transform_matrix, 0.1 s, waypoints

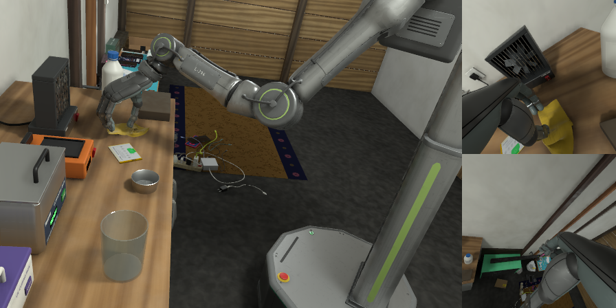R 674 -22 1725, 0 0 -100, 100 0 0, 114, tips 18 -13 147, 25 124 148, 5 125 149, -15 125 145, -33 123 122. L 684 511 835, 0 0 -100, -68 -73 1, 32, tips 18 -31 148, 25 -80 149, 5 -80 149, -15 -81 144, -33 -83 130. Camera -11 1275 1365, 36 -79 -50, -85 -49 17
right matrix: 0.001 1.000 -0.002 0.674 1.000 -0.001 -0.002 -0.022 -0.002 -0.002 -1.000 1.725; gripper: 0.114; thumb: 0.018 -0.013 0.147; index: 0.025 0.124 0.148; middle: 0.005 0.125 0.149; ring: -0.015 0.125 0.145; little: -0.033 0.123 0.122
left matrix: 0.733 -0.680 -0.002 0.684 -0.680 -0.733 -0.005 0.511 0.002 0.005 -1.000 0.835; gripper: 0.032; thumb: 0.018 -0.031 0.148; index: 0.025 -0.080 0.149; middle: 0.005 -0.080 0.149; ring: -0.015 -0.081 0.144; little: -0.033 -0.083 0.130

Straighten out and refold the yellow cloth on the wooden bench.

right matrix: 0.001 1.000 -0.001 0.673 1.000 -0.001 -0.001 -0.022 -0.001 -0.001 -1.000 1.725
left matrix: 0.742 -0.671 0.002 0.688 -0.671 -0.742 -0.002 0.510 0.003 0.000 -1.000 0.820; thumb: 0.018 -0.030 0.148; middle: 0.005 -0.081 0.149; little: -0.033 -0.084 0.130
